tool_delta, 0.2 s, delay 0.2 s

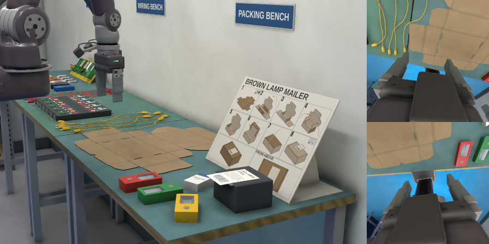R -220 312 1519, 0 100 0, 57 0 -82, 94. L -270 335 1880, 0 100 0, 57 0 -82, 94. Base. Camera 546, 0 25 97, 100 0 0

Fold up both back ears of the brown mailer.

R537510523500500500473 L511495524500500500473 B500500500
